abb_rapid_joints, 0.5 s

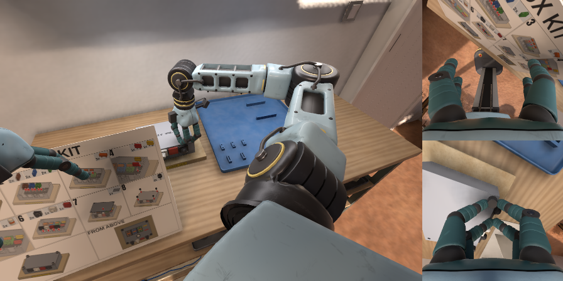R joints 34 91 -36 111 -87 85 40, 401 -413 97, 3 8 -100, -94 33 0, 12, tips 18 -14 131, 19 14 131, -19 6 128, -19 -5 128. L joints 115 6 -89 84 -66 96 -11, 409 -52 265, 0 0 -100, 0 -100 0, 112, tips 19 66 131, 19 -66 131, -19 -66 131, -19 66 131. Torso joints 691. Base. Head -59 45. Camera 96 -72 544, 36 -60 -71, -86 -51 0
T_ROB_R: MoveAbsJ [33.9,90.5,-36.0,111.0,-86.8,84.7,39.6], vmax, fine, tool0;
T_ROB_R: g_MoveTo 11.6;
T_ROB_R: Set_thumb [18.5,-13.8,131.0];
T_ROB_R: Set_index [18.6,14.0,130.8];
T_ROB_R: Set_middle [-18.6,6.1,127.8];
T_ROB_R: Set_ring [-18.6,-4.8,127.8];
T_ROB_L: MoveAbsJ [114.5,6.5,-89.3,83.6,-66.1,96.0,-11.5], vmax, fine, tool0;
T_ROB_L: g_MoveTo 111.7;
T_ROB_L: Set_thumb [18.6,66.1,131.0];
T_ROB_L: Set_index [18.6,-66.1,131.1];
T_ROB_L: Set_middle [-18.6,-66.1,131.0];
T_ROB_L: Set_ring [-18.6,66.1,131.0];
Set_torso [691.2];
Set_base [0.0,0.0,0.0];
Set_head [-59.1,45.1];

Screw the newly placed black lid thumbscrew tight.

T_ROB_R: MoveAbsJ [33.1,90.8,-35.3,111.0,-92.3,83.3,118.6], vmax, fine, tool0;
T_ROB_R: g_MoveTo 0.0;
T_ROB_R: Set_thumb [18.5,1.2,125.0];
T_ROB_R: Set_index [17.6,-7.0,120.8];
T_ROB_R: Set_middle [-18.6,-5.9,121.8];
T_ROB_R: Set_ring [-18.6,6.2,121.7];
T_ROB_L: MoveAbsJ [114.6,6.6,-89.2,83.8,-66.1,96.0,-11.3], vmax, fine, tool0;
Set_base [-0.1,0.0,0.0];
